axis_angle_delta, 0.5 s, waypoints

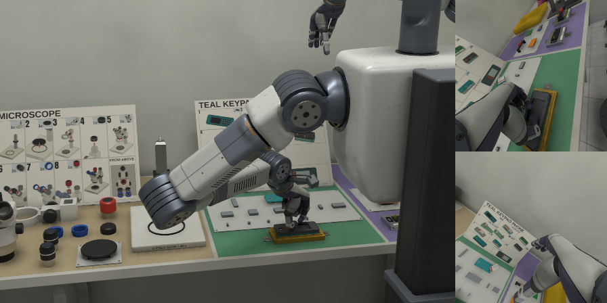R 543 29 1251, 0 0 -100, 100 0 0, 96, tips 15 -12 123, 21 106 124, 4 106 125, -13 107 122, -28 104 102. L 369 129 812, -3 0 -100, -70 71 2, 6, tips 18 -30 107, 19 -58 108, 6 -44 74, -10 -41 66, -21 -39 59. Base. Camera -1024 553 1530, 93 -16 -33, -17 -99 -1

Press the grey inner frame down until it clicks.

right position: 0.0 0.0 0.0
left position: 0.0 0.0 -0.9; rotation: 0.15 0.02 -0.99 15.4; gripper: 0.0; thumb: 0.0 -0.8 0.0; index: 0.1 0.6 0.0; middle: 0.0 0.0 0.0; ring: 0.0 0.0 -0.1; little: 0.1 0.0 0.0
base: 0.0 0.0 0.0
